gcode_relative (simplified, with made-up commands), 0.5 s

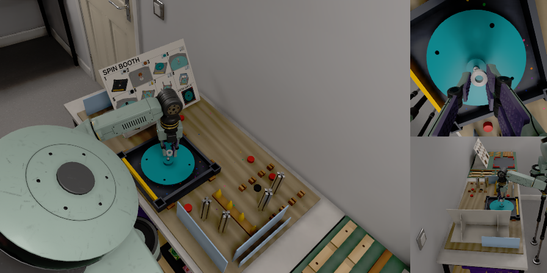R 544 289 109, 1 0 -100, 91 -41 0, 23. Base. Camera 108 -318 1023, 48 47 -74, 77 -63 9

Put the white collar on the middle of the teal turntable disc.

G91 G1 X-3.0 Y2.4 Z-10.4 A0.0 B0.0 C0.0 S14.2
